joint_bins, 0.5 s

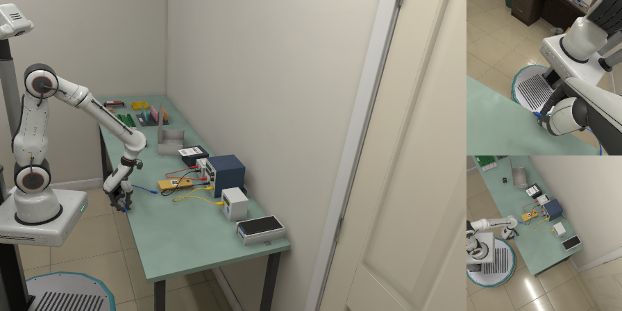R joints -28 5 131 -22 74 168, 367 128 19, 31 5 -95, -88 -37 -31, 0, tips 21 63 175, 22 84 177, 9 64 89, -14 61 80, -31 59 73. Torso joints 459. Base. Camera 762 -1201 962, 3 90 -44, 100 1 9

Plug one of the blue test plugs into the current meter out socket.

131 120 118 117 148 101 0 128 128 128 128 128 128 128 128 128 128 128 128 128 128 128 128 128 128 128
